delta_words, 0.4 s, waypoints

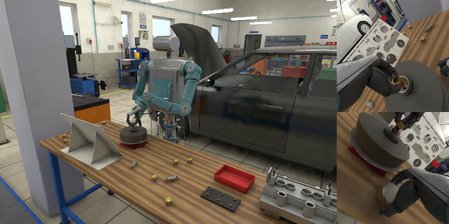R -261 683 1595, 0 100 3, -68 2 -73, 77, tips 15 1 124, 24 92 126, 7 92 126. L -251 556 1428, 0 100 0, 90 0 44, 19, tips 14 -29 124, 25 -64 126, 6 -62 125. Base. Camera 715, 0 31 95, 100 -1 0

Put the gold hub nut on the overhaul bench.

R up 25 ccw 1 close 1t500500500i500500500m500500500 L right 1 up 10 close 15t503487496i498510497m500506498 B500500500
